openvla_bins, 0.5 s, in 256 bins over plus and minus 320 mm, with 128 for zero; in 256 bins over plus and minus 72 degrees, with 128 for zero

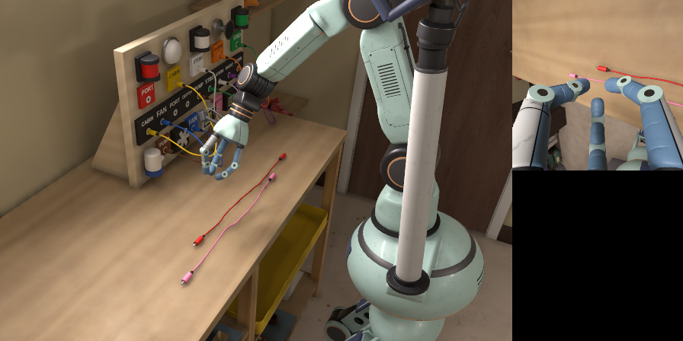R -110 2 1261, -44 89 10, 70 27 66, 22, tips 0 -19 146, 17 9 147, -16 9 147. Base. Camera 877, 4 -83 -56

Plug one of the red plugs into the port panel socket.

120 169 128 155 98 99 41 128 128 128 128 128 128 128 128 128 128 128 128
